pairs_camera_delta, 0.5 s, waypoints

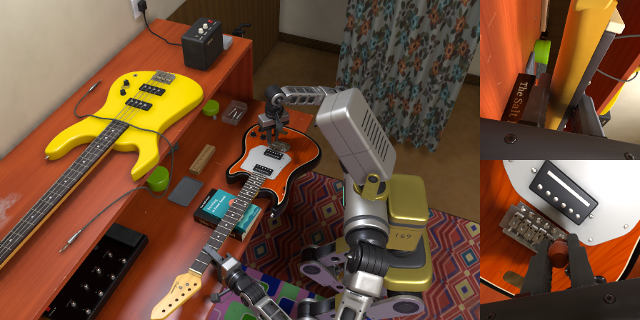R 126 -82 1810, 0 72 70, -92 28 -29, 17. L -104 294 1486, -68 -51 52, 1 -72 -70, 22. Base. Camera 1368, -3 -68 -73

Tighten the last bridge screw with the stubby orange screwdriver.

R: position x=+2 y=-3 z=+3 rotation rx=-0.2 ry=-48.9 rz=-47.7 grip=-7 | L: position x=+1 y=+3 z=+3 rotation rx=+0.0 ry=+0.6 rz=-0.3 grip=-22 | base forward=+0 left=+0 turn_left=+0.0
